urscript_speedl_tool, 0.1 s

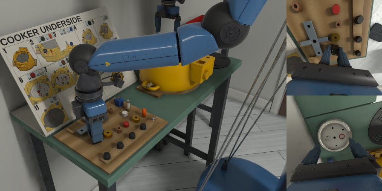R 112 446 1258, 0 100 0, 78 0 -62, 94. L -135 494 575, 0 100 0, 49 0 -87, 25. Base. Camera 520, 0 54 84, 100 0 0

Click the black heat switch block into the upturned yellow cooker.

speedl(in_tool([0.000, 0.000, 0.000, 0.00, 0.00, 0.00]), a=5) # right
rq_move(0) # right
speedl(in_tool([0.000, 0.000, 0.000, 0.00, 0.00, 0.00]), a=5) # left
rq_move(255) # left
set_base([0.000, 0.000, 0.00])
